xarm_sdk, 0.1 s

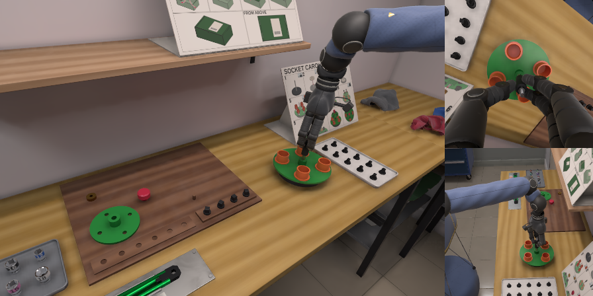R 759 -290 125, 0 6 -100, -50 86 5, 9, tips 0 -16 176, 15 15 177, -15 16 178. Base. Camera 262 327 574, 71 -43 -55, -48 -87 6
arm.set_servo_cartesian([759.0, -289.9, 125.0, 177.3, 1.8, -149.9])
arm.set_gripper_position(50)
arm.move_thumb(0.0, -15.7, 176.1)
arm.move_index(15.2, 15.1, 177.4)
arm.move_middle(-15.2, 16.3, 177.6)
base.move(0.0, 0.0, 0.0)

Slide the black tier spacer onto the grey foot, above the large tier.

arm.set_servo_cartesian([758.5, -289.8, 107.3, 177.2, 1.9, -149.9])
arm.set_gripper_position(0)
arm.move_thumb(0.0, -4.9, 171.5)
arm.move_index(15.2, 7.6, 174.6)
arm.move_middle(-15.2, 6.7, 174.0)
